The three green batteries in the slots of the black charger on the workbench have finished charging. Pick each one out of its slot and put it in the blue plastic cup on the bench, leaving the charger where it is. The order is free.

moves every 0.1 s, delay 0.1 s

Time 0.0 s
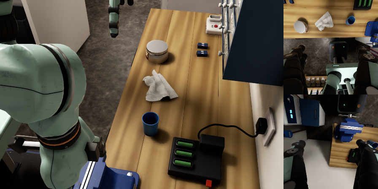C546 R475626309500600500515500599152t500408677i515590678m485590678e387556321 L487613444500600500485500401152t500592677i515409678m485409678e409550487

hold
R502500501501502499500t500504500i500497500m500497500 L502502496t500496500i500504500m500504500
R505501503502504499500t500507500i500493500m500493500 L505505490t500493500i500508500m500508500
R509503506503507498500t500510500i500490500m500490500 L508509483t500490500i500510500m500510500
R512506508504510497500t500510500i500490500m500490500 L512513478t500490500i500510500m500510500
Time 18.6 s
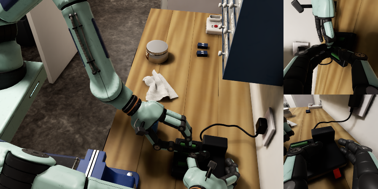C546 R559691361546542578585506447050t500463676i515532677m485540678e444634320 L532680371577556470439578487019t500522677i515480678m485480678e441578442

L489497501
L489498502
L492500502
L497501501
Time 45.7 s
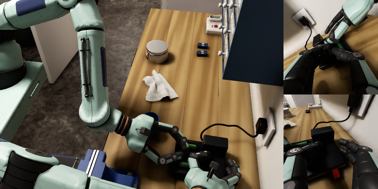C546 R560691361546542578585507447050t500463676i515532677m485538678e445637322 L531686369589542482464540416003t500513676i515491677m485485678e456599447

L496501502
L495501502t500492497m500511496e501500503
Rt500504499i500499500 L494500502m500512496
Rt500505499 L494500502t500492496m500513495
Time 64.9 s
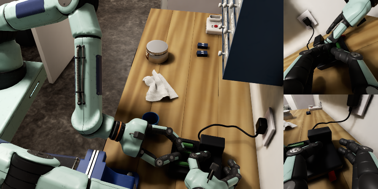C546 R560691361545540580584509447050t500463676i515535678m485535678e445639322 L528686368592537487471541414002t500512676i515491678m485482678e456602443

L496499503t500491496i500505497m500511496
L496499503m500509497
L496499503t500497499i500501500m500506498
L495499502t500496499m500506498
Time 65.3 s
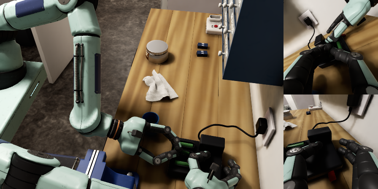C546 R560691361545540580584509447050t500463676i515535678m485535678e445638322 L527686369592537487471541414000t500509675i515495676m485484678e456600444

Lt500495498i500501500m500507497
Rt500503501 Lt500494497i500502499m500508497
Lt500493497i500503499m500509497
Li500503498
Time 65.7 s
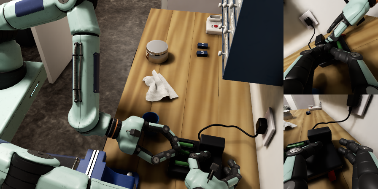C546 R560691361545540580584509447050t500463677i515535678m485535678e445638322 L526685369592537486471541414000t500509675i515494676m485485678e456600444

Lt500495498i500502499m500507498
L499501501t500499499i500501500m500502499
Lt500501500i500499501m500499500
L500501502
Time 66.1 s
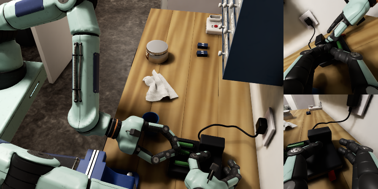C546 R560691361545540580584509447050t500463677i515535678m485535678e445638322 L526685369592537486471541414000t500509675i515495676m485484678e456599444

Rt500502499 Lt500501500i500498500m500499500
Lt500501500i500498500
Lt500504500i500496500m500497500
Lt500509500i500491500m500495499
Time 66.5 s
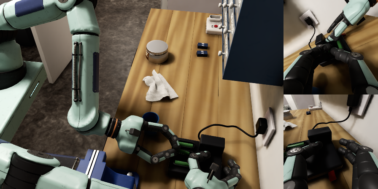C546 R560691361545540580584509447050t500463676i515535678m485535678e445639322 L526685370592537487471541414000t500511675i515493676m485483678e456599444

Lt500511501i500491501m500496500
Lt500507501i500492502m500499500
Lt500502501m500501500
L501500500501500501500t500502501i500495501m500501500
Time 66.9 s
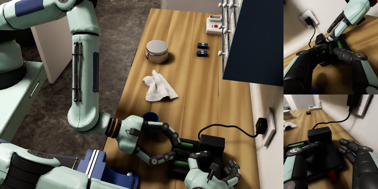C546 R560691361545540580584509447050t500463676i515535678m485535678e445639322 L526685370592537487471541414016t500520676i515484677m485479678e456599444

L501496500501500504500t500503501
L501491500502500508500
L501485501502501512500t500505500i500495500m500496500
L500482501503502515500t500505500i500494500m500495500
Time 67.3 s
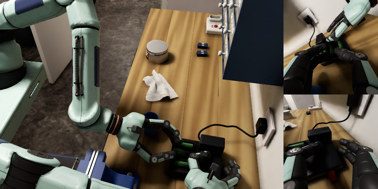C546 R560691361545540580584509447050t500463676i515535678m485535678e445638322 L525683370589545488468541415020t500522677i515480678m485480678e455597446

Rt500503501 L499481503503502517500i500495500m500495500
L497482502503502517500
L497486503502501513500
L497491502502501509500
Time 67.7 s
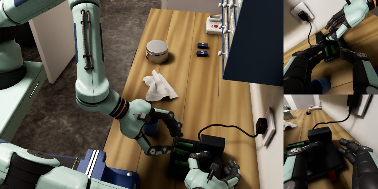C546 R560691361545540580584509447050t500463677i515535678m485535678e445638322 L524675371576564487457535417030t500527677i515475678m485475678e454590455

Rt500502500 L498497502501500506500
hold
hold
Rt500502499
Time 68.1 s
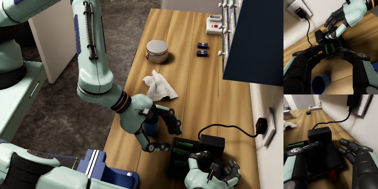C546 R560691361545540580584509447050t500463677i515535678m485535678e445639322 L523674372571569488454533417030t500527677i515474678m485474678e453588458

hold
Lt500509503i500491503m500491503
Lt500527506i500471506m500471506
Lt500552503i500449503m500449503
Lt500551498i500448497m500448497
Lt500536495i500465495m500465495
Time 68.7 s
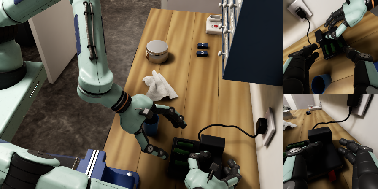C546 R560691361545540580584509447050t500463676i515535678m485535678e445639322 L523674372571569488454533417103t500564683i515438684m485438684e453588458

Lt500519495i500480495m500480495
hold
hold
L502501499t500500499i500501499m500500499
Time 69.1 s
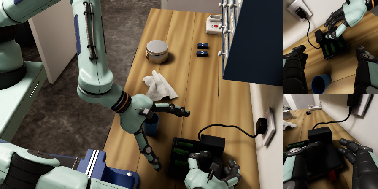C546 R560691361545540580584509447050t500463676i515535678m485535678e445638322 L523674372571569488454533417152t500591678i515410679m485410679e453588458

L503501499500501501500t500496499i500505499m500505499
L504501499501501502500t500492500i500508500m500508500
Rt500502501 L505501499501500502500t500490500i500509500m500510500
L505501498500500503500t500490500i500510500m500510500
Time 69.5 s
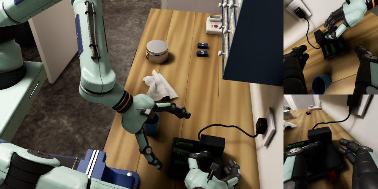C546 R560691361545540579584509447050t500463676i515535678m485535678e445638322 L524674372570570488453533418146t500585677i515417678m485417678e453588458

L505501499500500503500t500492500i500511500m500511500
Rt500502500 L506501500501500503500t500494500i500511500m500510500
L505502499t500494500i500511500m500511500
L504502498500500502500t500494499i500511500m500511500
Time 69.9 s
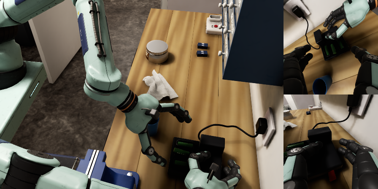C546 R560691361545540580584509447050t500463677i515535678m485535678e445638322 L525674371567573489452532418122t500575677i515430678m485430678e454590458

L505502498500500503500t500493499i500511500m500511500
L506501499501501503500t500493500i500511500m500511500
L505502499501501503500t500492500i500512500m500511500
L505502499t500491500i500512500m500511500
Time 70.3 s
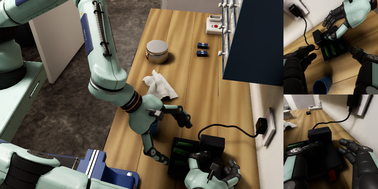C546 R560691361545540580584509447050t500463677i515535678m485535678e445638322 L527674370565575489450530419101t500567677i515443678m485443678e455591457

L505502499500500502500t500491500i500512495m500512496
L505503499500500503500t500491500i500511490m500512491
L505503499501500503500t500491500i500511485m500512486
Rt500502499 L505503499501500503500t500491500i500510487m500510486
